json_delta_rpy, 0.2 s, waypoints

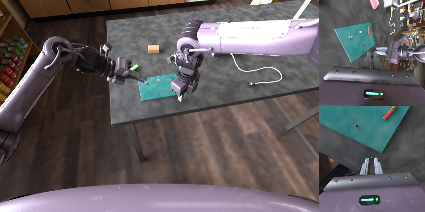R 522 -96 27, 0 0 -100, 69 -73 0, 14. L 554 68 104, 16 -81 -57, -20 -59 78, 6. Camera 127 1 562, 55 0 -84, 0 -100 0

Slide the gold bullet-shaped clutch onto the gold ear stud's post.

{"right": {"position": {"x": 1.1, "y": -1.4, "z": 1.3}, "rotation": {"roll": 0.0, "pitch": 0.1, "yaw": 16.5}}, "left": {"position": {"x": -0.1, "y": 0.2, "z": 0.1}, "grip": 0.04}}
